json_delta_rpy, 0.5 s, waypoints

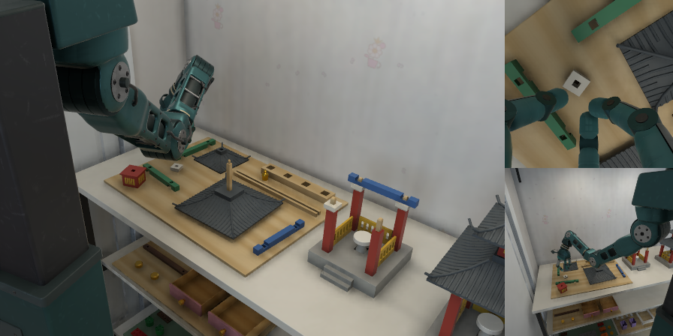R 581 173 92, 5 -1 -100, 15 -99 1, 16, tips 0 -31 152, 8 4 153, -8 4 153. Base. Camera -465 -523 732, 79 36 -50, 42 -91 2

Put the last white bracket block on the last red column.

{"arm": {"position": {"x": -4.2, "y": -3.8, "z": -12.0}, "rotation": {"roll": 0.3, "pitch": 2.6, "yaw": -4.9}, "grip": 0.14, "thumb": {"thumb_x": 0.0, "thumb_y": -9.2, "thumb_z": 0.6}, "index": {"index_x": -0.3, "index_y": -0.2, "index_z": -0.1}, "middle": {"middle_x": 0.9, "middle_y": -0.4, "middle_z": -0.3}}, "base": {"forward": -0.1, "left": 0.0, "turn_left": 0.0}}
